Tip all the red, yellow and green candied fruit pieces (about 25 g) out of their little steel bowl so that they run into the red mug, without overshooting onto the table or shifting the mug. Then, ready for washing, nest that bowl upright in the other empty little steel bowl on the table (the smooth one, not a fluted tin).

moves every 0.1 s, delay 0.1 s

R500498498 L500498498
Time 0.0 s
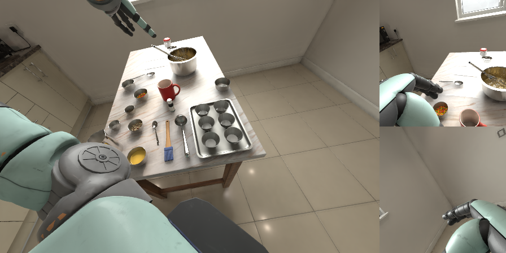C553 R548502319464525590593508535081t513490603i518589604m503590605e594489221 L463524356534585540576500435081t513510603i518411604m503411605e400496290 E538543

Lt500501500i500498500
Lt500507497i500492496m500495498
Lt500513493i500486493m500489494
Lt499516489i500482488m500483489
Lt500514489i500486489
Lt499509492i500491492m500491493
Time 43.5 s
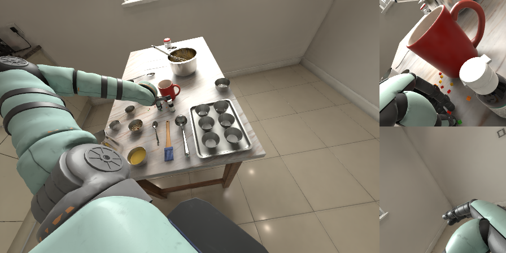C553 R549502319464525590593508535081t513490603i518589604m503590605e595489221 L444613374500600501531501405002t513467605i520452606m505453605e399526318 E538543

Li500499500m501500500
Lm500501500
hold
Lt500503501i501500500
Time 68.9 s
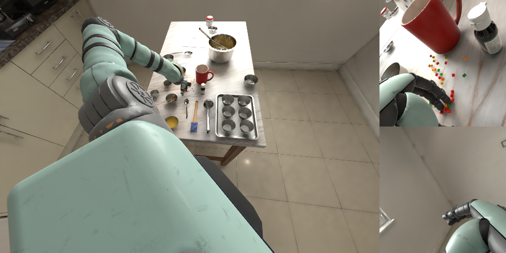C562 R584503321488525596599508511081t513490603i518589604m503590605e601498213 L483648393495598481474480406034t513484605i520437605m505437605e433548356 E552560

hold
hold
hold
hold
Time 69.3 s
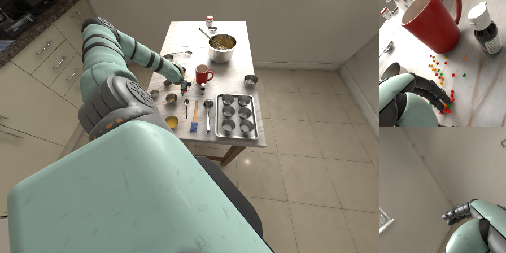C562 R584503321488525596599508511081t513490603i518589604m503590605e601498213 L483648393495598481474480406034t513484605i520437605m505437605e433548356 E552560

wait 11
Li500497500
hold
hold
hold
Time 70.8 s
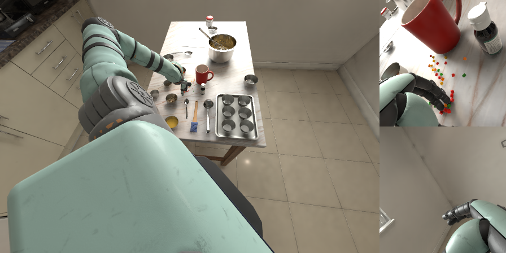C562 R584503321488525596599508511081t513490603i518589604m503590605e601498213 L483648393495598481474480406034t513484605i520437605m505438605e433548356 E552560

hold
hold
hold
Li501497501
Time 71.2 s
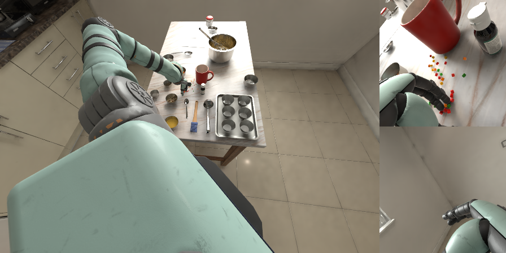C562 R584503321488525596599508511081t513490603i518589604m503590605e601498213 L483648393495598481474480406034t513484605i520437605m505438605e433548355 E552560

hold
hold
hold
L498501494499500500500i500497501
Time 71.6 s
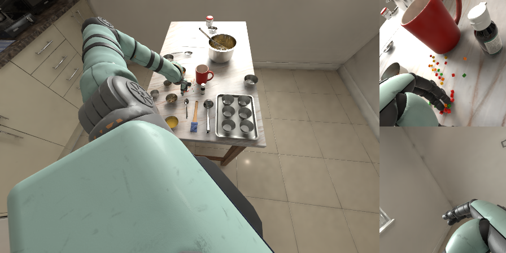C562 R584503321488525596599508511081t513490603i518589604m503590605e601498213 L483648393495598481474480406034t513484605i520437605m505437605e433548356 E552560

L496501488
L494502479498499501500
L493503472496497502500
L492504469496494502500i500503500
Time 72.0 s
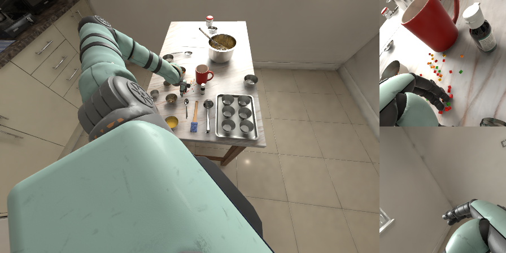C562 R584503321488525596599508511081t513490603i518589604m503590605e601498213 L482648388495598480475479405036t513484605i520433606m505437605e430545354 E552560

L493504466496492501500i500504500
L495504465496489501500i500505500
L496503466496485501500i500505499
L498503465496485501500
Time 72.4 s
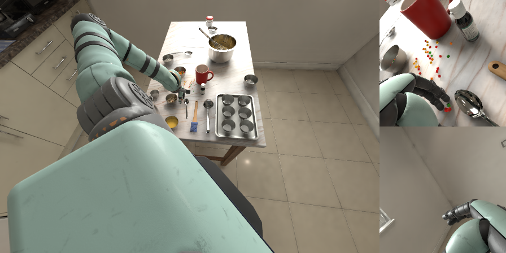C562 R584503321488525596599508511081t513490603i518589604m503590605e601498214 L480648376497597477486477404035t513484605i520435606m505437605e429545354 E552560

L501502465496487501500i500503500
R500498498 L502501466496491501500
L503501466496495500500i500499500
L503501465496497500500i500498500
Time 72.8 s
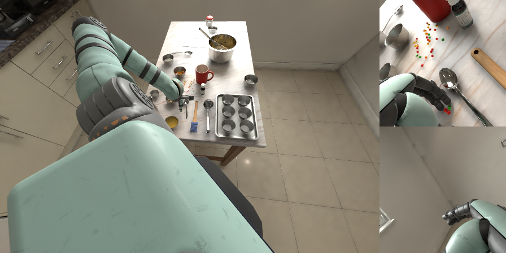C562 R584503321488525596599508511081t513490603i518589604m503590605e601498213 L480648362501596473505473404032t513484605i520440605m505438605e428546353 E552560

L502500465497498500500
L502500466497498500500i500497501
L503500467497499500500m500499501
L503500467497499500500
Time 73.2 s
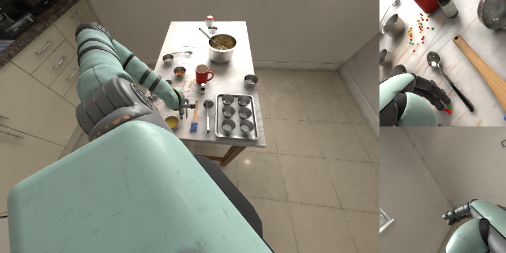C562 R584503321488525596599508511081t513490603i518589604m503590605e601498213 L481648348502595470508470405033t513484605i520439605m505438605e428550353 E552560

L503501466497500500500i500498501
L503501466497500500500m500499500
L503501466497500500500i500497500e505516501
L503501467497500500500
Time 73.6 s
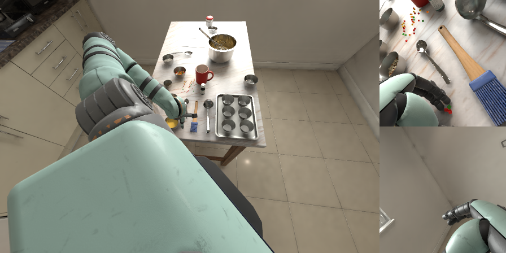C562 R584503321488525596599508511081t513490603i518589604m503590605e601498213 L483648335503594467509467406034t513484605i520438605m505437606e428556353 E552560

L503500470497499500500i501497500
L502500476
L501501483498500500500
L500501490m500501500
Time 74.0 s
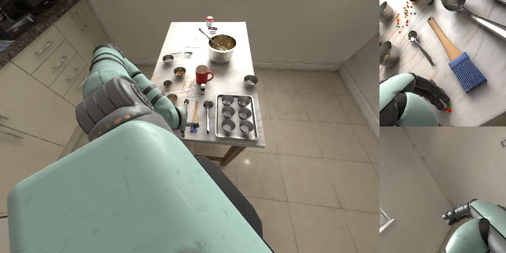C562 R584504322488525596599508511081t513490603i518589604m503590605e601498213 L484648323503594465510465407035t513484605i520437605m505437605e431563352 E552560

hold
hold
Li500499501
hold
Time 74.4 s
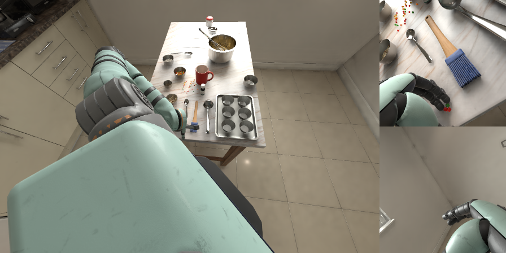C562 R584504322488525596599508511081t513490603i518589604m503590605e601498213 L484648321503593464509464407034t513484605i520437605m505438605e431565352 E552560

hold
hold
hold
L500496501
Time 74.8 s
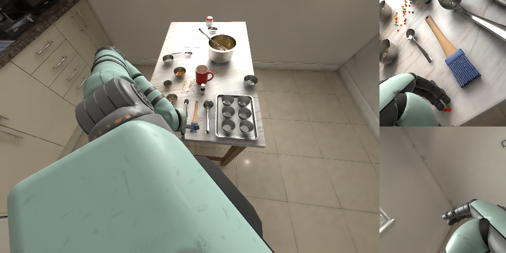C562 R584504322488525596599508511081t513490603i518589604m503590605e601498213 L484648321503593464509464407034t513484605i520438605m505438605e431564352 E552560

L501491504e483504489
L503486508e464517473
L501483512i500501500e461523464
L500482514e469524464
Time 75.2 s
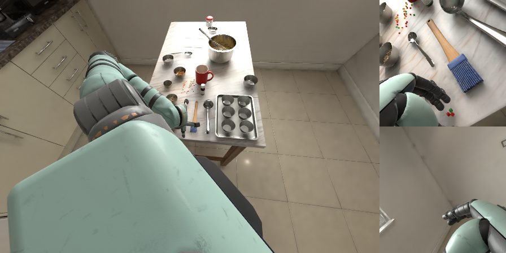C562 R584504322488525596599508511081t513490603i518589604m503590605e601498213 L485645323503593463509463408034t513484605i520436606m505438605e423567346 E552560

L501480520e481510479
L503476528e495486501
L506474533
L507476532
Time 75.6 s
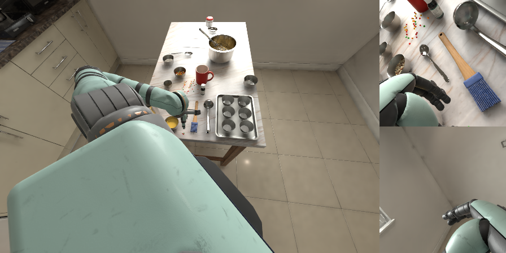C562 R584504322488525596599508511081t513490603i518589604m503590605e602498214 L486636333503593463509463408034t513484605i520437606m505438605e415569339 E552560

L505480526
L503486518
L501492510
L501495503
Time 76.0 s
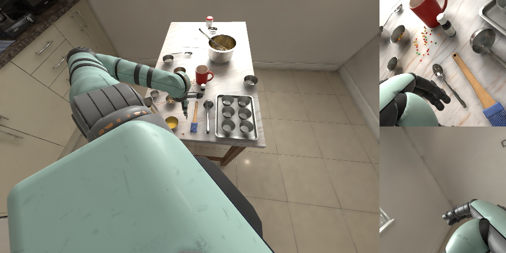C562 R584504322488525596599508511081t513490603i518589604m503590605e601498213 L488628345503593463510463408034t513484605i520437606m505438605e416559343 E552560

hold
hold
hold
hold
L499499498
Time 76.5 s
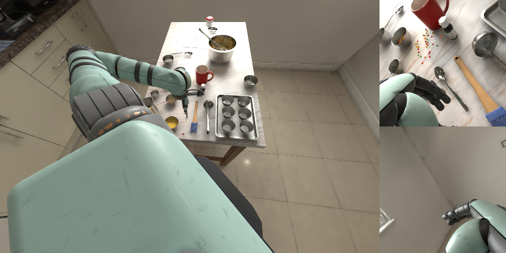C562 R584504322488525596599508511081t513490603i518589604m503590605e601498213 L488628346503593463509463407034t513484605i520437606m505438605e417559344 E552560

L499500498
hold
hold
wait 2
L500499498499503500500
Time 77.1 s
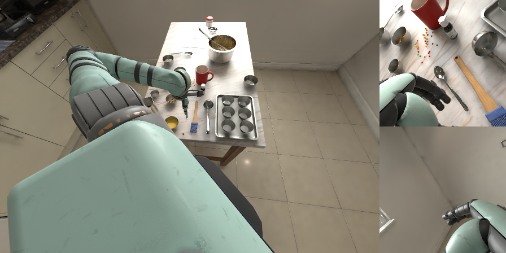C562 R584504322488525596599508511081t513490603i518589604m503590605e601498213 L488628346503593463509463408034t513484605i520437606m505438605e417559344 E552560

L501500497498507500500e499505498
L502501496496511500500
L503502495494516500500e499506498
L504502494493520499500e498509496
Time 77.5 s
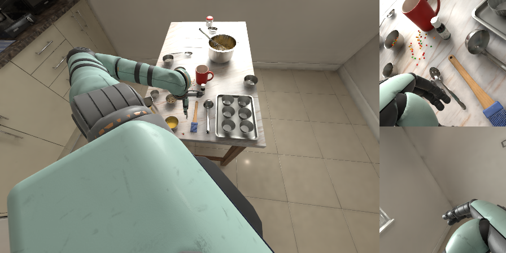C562 R584504321488525596599508511081t513490603i518589604m503590605e601498213 L488628345499592460500460408034t513484605i520437606m505438605e416560343 E552560

L505503494493524498500e498510496
L505503495493528496500e498511495
L506502496493530494500e498512494
L507501497495532492500e498512494
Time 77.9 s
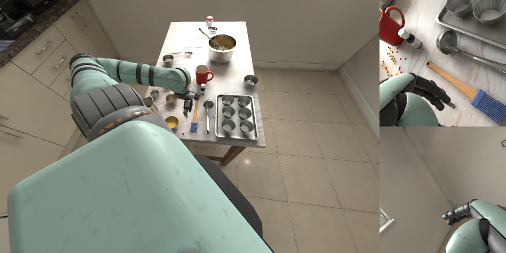C562 R584504321488525596599508511081t513490603i518589604m503590605e601498213 L490630343484586452462450423034t513484605i520437606m505438605e415565341 E552560

L508501500497534489500e498511494
L508501502499534487500e498513493
L508500504502532486500
L508500507505531485500
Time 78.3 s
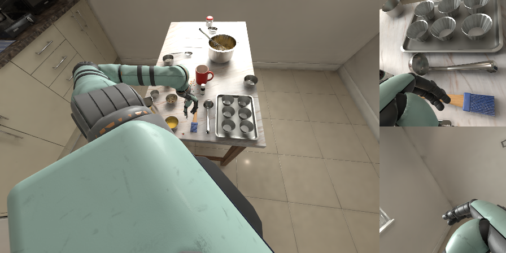C562 R584504321488525596599508511081t513490603i518589604m503590605e601498213 L493631343476587458425455451034t513484605i520437606m505438605e414569339 E552560

L509500509507529484500
L509499510508526484500e499510493
L507499511510522486500e499507494
L506499511511519487500e499508494
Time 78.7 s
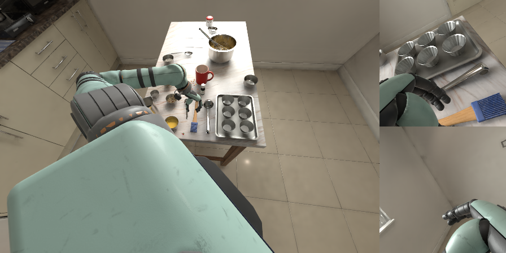C562 R584504321488525596599508511081t513490603i518589604m503590605e601498213 L498632348483595476403479486034t513484605i520437606m505438605e414575335 E552560

L505499509510516489500e499508495
L504498508508512491500e499506496
L503498506507508493500e500504497
L502498503504505496500
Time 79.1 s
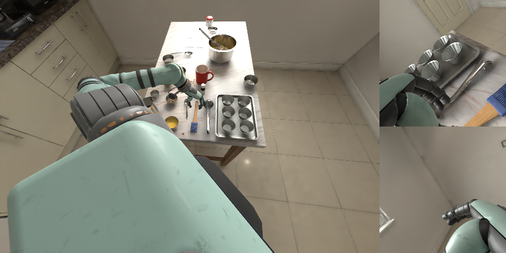C562 R584504321488525596599508511081t513490603i518589604m503590605e601498213 L501632354497600494401498510034t513484605i520437606m505438605e413578333 E552560

L500498501502502499500
hold
hold
L500507498t500499500i500503500m500501500
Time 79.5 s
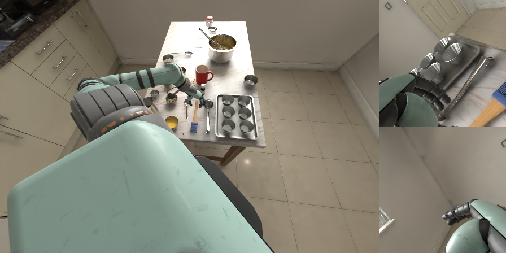C562 R584504321488525596599508511081t513490603i518589604m503590605e601498213 L501632355499600496401500513034t513484605i520437606m505438605e413578333 E552560

L500516498t500497499i500504499
L500525499t501491499i499506499m500504499
L500530499t500498500i500501500m500501500
L500526498i500499500
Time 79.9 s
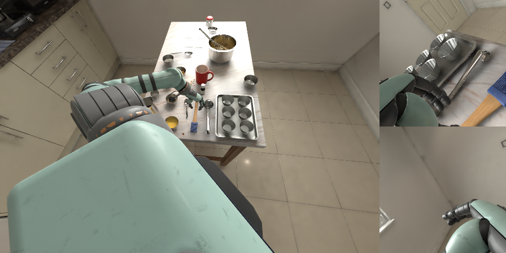C562 R584504321488525596599508511081t513490603i518589604m503590605e601498213 L501641355499600496401500513025t513479604i520442605m505440605e415585330 E552560

L500518499
L500510499t500502500
L499505498
L499502498
